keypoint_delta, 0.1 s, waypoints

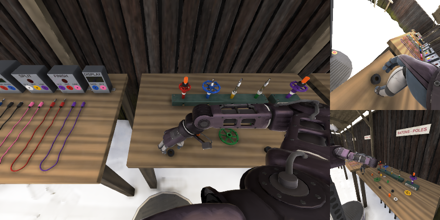R 26 517 207, 0 100 0, -98 0 -22, 47, tips 12 9 104, 19 69 105, 5 69 105, -8 34 56, -18 33 50. Base. Camera 560, 0 79 62, 100 0 0

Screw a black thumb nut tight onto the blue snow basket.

R497505497503499504496499495t500500500i500500500m500500500r500500499l500500499 B500500500
